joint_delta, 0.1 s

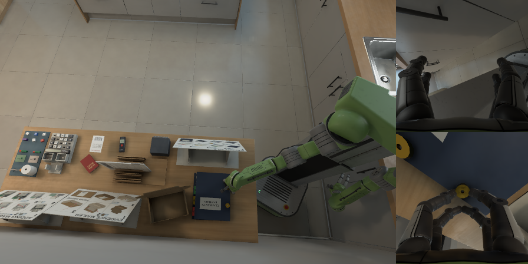R joints 39 -31 66 48 31 -100 104, 340 -407 820, -1 0 -100, -38 -93 0, 20, tips 18 -16 147, 18 19 147, -18 5 143, -18 -7 143. L joints -13 -39 18 58 40 -112 -137, -103 225 698, -81 13 -57, 58 -2 -82, 126, tips 19 74 147, 18 -74 146, -18 -74 147, -18 74 147. Torso joints 822. Base. Camera 596 -492 2199, -31 -19 -93, -52 85 0

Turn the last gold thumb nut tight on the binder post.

R498505500495500501512485t501513495i499480493m500493497r500507497 L499500501500501499501500t500500500i500500500m500500500r500500500 B500500500
